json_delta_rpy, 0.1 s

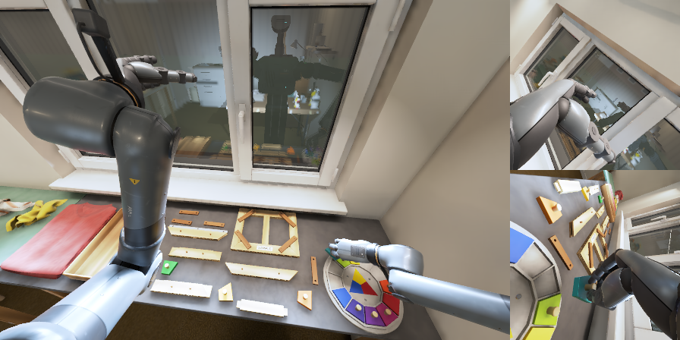R 457 -322 109, 56 -5 -83, 15 99 4, 5, tips 16 35 123, 25 60 125, 6 54 124, -14 43 56. L 544 183 705, 85 -51 -8, -52 -85 -10, 96, tips 17 13 122, 29 -106 123, 6 -107 125, -18 -107 121. Base. Camera 136 1 770, 78 1 -63, 1 -100 0

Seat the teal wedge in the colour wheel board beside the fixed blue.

{"right": {"position": {"x": -4.8, "y": 0.6, "z": -0.5}, "rotation": {"roll": 0.1, "pitch": 0.1, "yaw": 3.9}, "grip": 0.00}}
